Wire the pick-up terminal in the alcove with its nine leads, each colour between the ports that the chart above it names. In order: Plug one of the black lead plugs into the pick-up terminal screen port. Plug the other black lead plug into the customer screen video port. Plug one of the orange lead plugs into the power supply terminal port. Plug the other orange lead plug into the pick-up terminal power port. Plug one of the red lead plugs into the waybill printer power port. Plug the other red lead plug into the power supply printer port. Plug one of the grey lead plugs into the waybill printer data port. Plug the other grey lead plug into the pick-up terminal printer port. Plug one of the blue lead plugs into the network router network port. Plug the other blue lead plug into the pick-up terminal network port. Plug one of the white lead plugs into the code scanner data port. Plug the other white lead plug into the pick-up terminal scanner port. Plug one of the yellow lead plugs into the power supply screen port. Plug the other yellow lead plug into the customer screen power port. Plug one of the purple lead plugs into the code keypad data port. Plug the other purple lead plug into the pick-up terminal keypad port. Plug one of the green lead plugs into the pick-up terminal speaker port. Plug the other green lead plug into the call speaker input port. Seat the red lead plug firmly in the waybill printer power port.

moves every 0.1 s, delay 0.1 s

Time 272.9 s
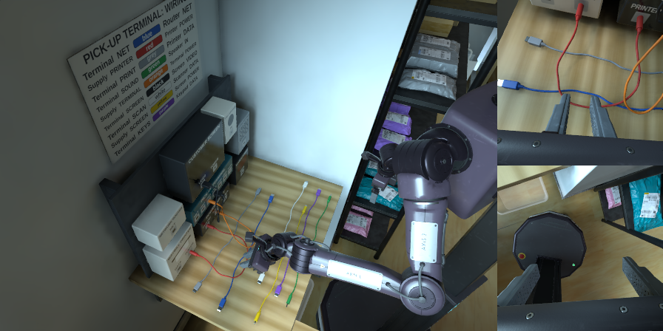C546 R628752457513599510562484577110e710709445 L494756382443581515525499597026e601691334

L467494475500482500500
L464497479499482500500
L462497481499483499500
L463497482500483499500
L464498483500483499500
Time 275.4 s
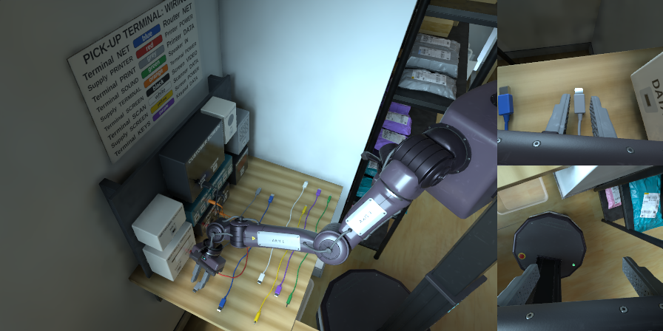C546 R628752457513599510562484577110e710709445 L457772372464582455422500563026e557696368

L502507499
L502505500
L502502500
hold
hold
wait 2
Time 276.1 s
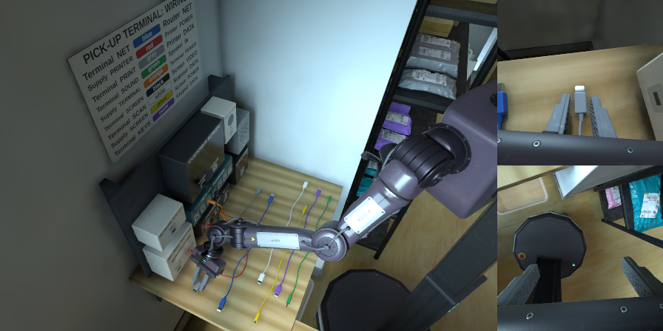C546 R628752457513599510562484577110e710709445 L457775372464582456422500563026e557696369

hold
hold
L502498500500500500474
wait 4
L501499499
L501495499500501500500
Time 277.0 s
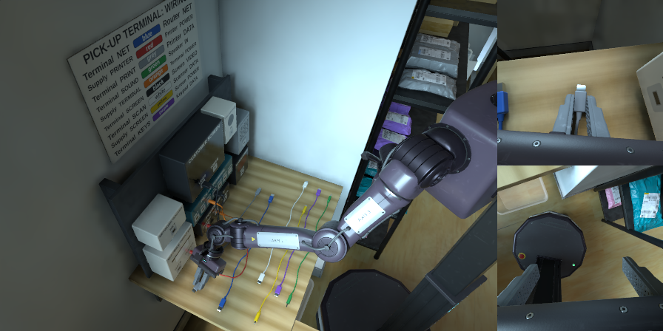C546 R628752457513599510562484577110e710709445 L457774372464582456422500563015e557696369

L500488498500503500500
L500486496500508500500e506499484
L499488494501513500500e508499480
L498491493501515500500
L498494495500517500500
